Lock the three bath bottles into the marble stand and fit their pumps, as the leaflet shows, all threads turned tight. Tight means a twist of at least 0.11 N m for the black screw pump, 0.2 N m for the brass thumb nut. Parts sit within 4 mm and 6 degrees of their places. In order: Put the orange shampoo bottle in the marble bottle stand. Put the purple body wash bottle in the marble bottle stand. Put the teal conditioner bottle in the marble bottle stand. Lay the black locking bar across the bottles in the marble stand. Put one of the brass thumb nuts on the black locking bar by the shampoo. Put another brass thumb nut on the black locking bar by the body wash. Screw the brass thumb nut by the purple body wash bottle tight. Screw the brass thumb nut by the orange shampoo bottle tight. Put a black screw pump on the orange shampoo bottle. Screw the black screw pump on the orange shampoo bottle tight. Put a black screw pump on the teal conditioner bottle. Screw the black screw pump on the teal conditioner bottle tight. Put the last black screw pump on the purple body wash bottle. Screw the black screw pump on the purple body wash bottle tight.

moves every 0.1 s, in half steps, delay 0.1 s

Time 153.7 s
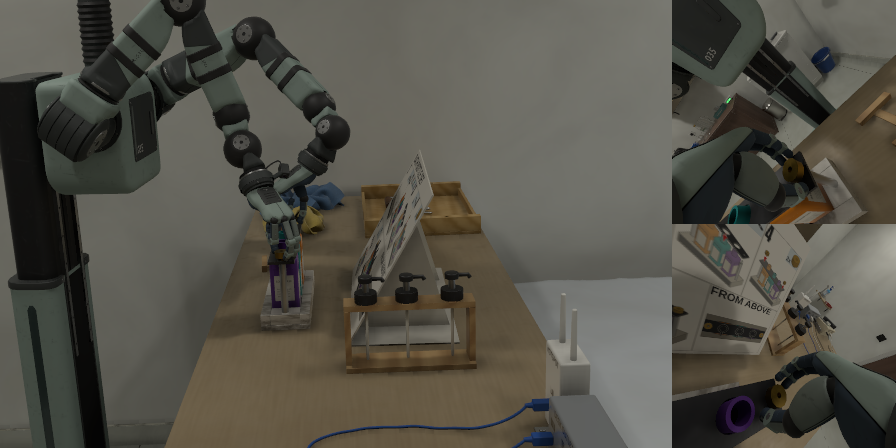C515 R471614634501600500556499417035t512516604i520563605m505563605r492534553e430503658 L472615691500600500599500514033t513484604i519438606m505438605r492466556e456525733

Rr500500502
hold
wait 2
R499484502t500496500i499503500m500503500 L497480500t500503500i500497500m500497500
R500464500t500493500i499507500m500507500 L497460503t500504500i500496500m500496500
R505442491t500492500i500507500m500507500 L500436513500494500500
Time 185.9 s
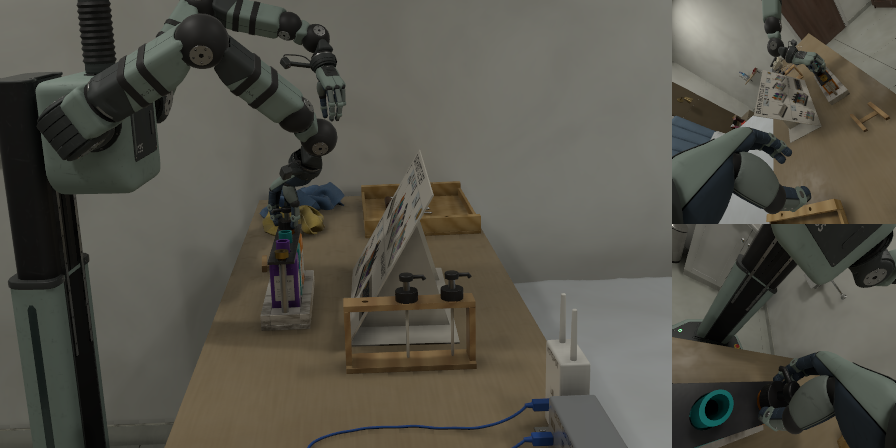C515 R470611679500600500431500573030t513517604i520558606m505560605r492534555e442520632 L495574779500600500460500592041t513488604i519434606m505434606r492466556e417508804

R498500499500526500500t501521494i499491497e494506469
R498500499500554500500t501521494i499489497m499488496r500500498
R500500497500580500500r500500498
R500500497500596500500r500500498
R500500497500602500500
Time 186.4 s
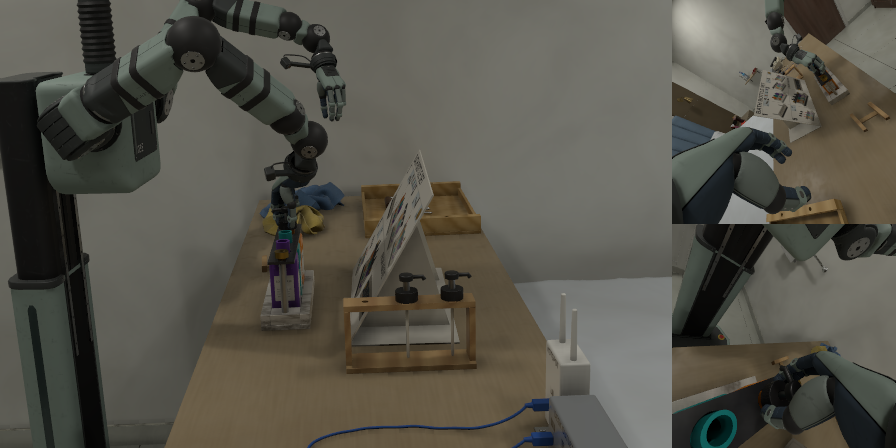C515 R471611680500600500468500595028t512519604i520558605m505560605r492534551e437521618 L495574779500600500460500592041t513488604i519434606m505434606r492466556e417508804

R500500497500604500500t503520494r500500498
R501500498500606500500
R503500497500604500500e486490491
R501500496500604500500r500501498
R501500496498600499500
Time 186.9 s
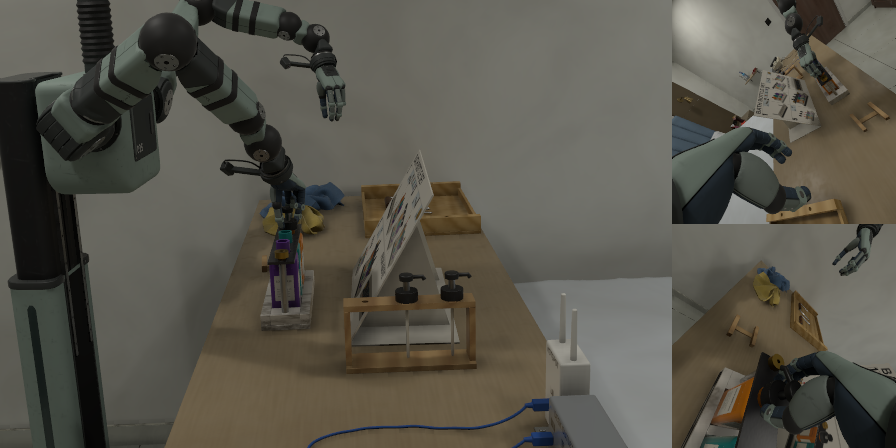C515 R471612680499600500558500581028t514519604i520559605m505560605r492534549e432517613 L495574780500600499460500592041t513488604i519434606m505434606r492466556e417508804

R500500497498594499500e522468577
R500498497500588500500
R498498499501584498500t499520494r500501499
R498500499500584500500e520480630
R498500499500588500500
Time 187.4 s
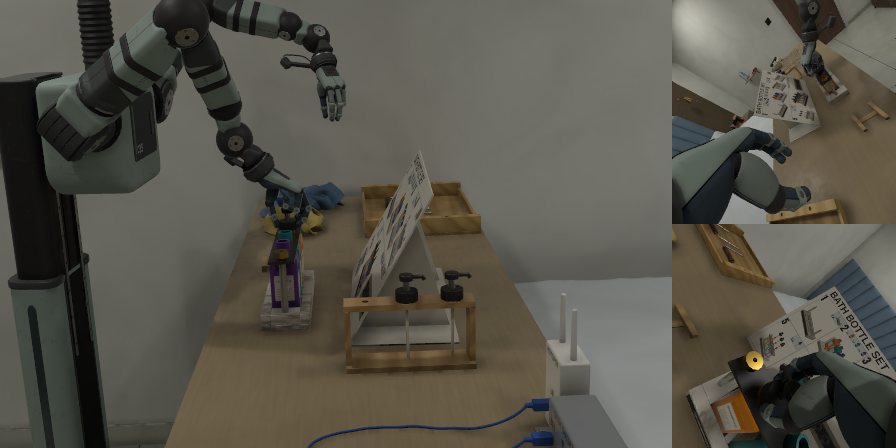C515 R471612679500600500599500513028t514519604i520558605m505560605r492535547e437509639 L495574779500600500460500592041t513488604i519434606m505434606r492466556e417508804

R497500497500596500500
R495500496500598500500e505516600
R495500496500586500500
R495500496500562500500
R495500496500532500500
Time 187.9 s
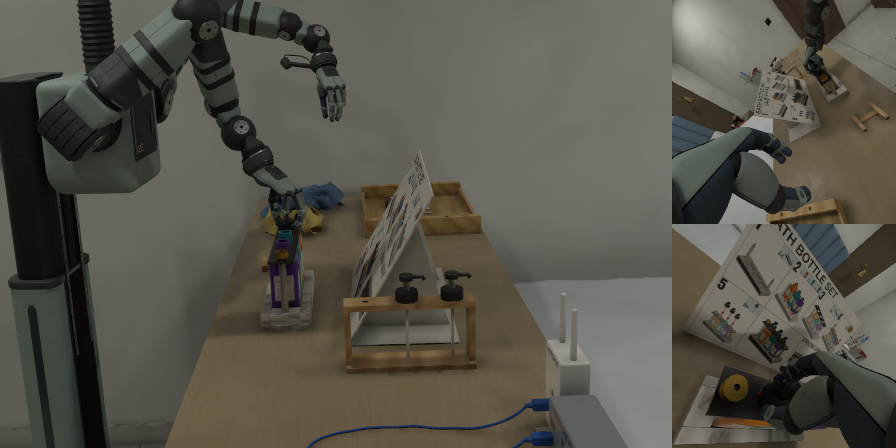C515 R472612679500600500579500438028t513519604i520558605m505560605r492536546e438512662 L495574780500600499460500592041t513488604i519434606m505434606r492466556e417508804

R495500496500510500500
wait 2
Rt500514497i499493498m500493498
Rt500503500i500498500m500498500
Rt500499500i500501500m500501500
hold
Rt500500499i500501500m500501500
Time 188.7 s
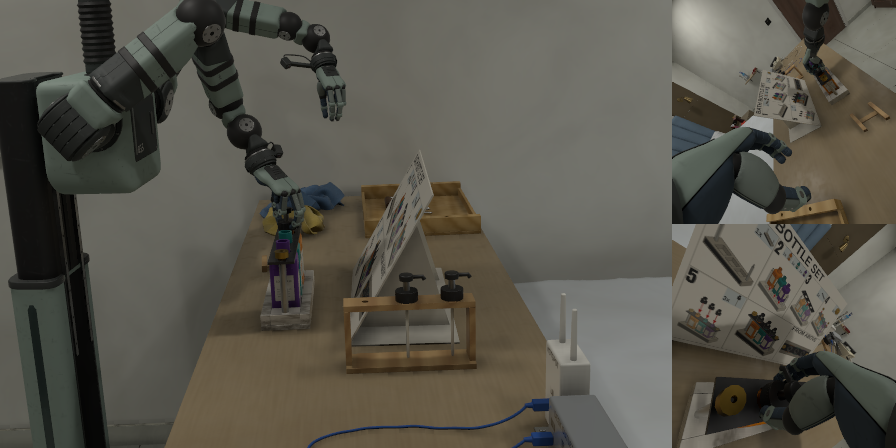C515 R471612679500600499573499431032t513517604i521560605m505561605r492536546e438513663 L495574779500600500460500592041t513488604i519434606m505434606r492466556e417508804

Rt500499500i500501500m500501500
Rt499497500i500504500m500504500
Rt499493500i499509500m500507500r500499503
R498498499t499493500i499509500r500498505
Rt500496500i499505500r500498507
Rt500499500i500501500
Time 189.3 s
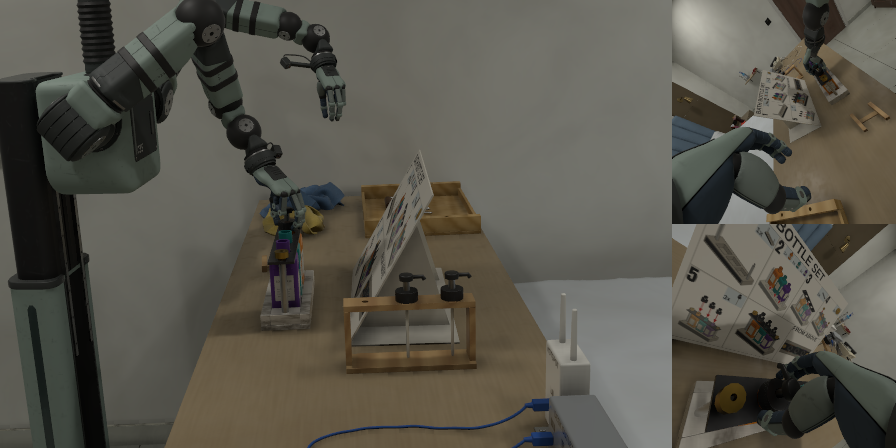C515 R471612679500600499573500432046t513510604i520569606m505568605r492534550e438513663 L495574779500600500460500592041t513488604i519434606m505434606r492466556e417508804

Rr500500504
R498494499
R497482500
R497468500
R497458500500498500500
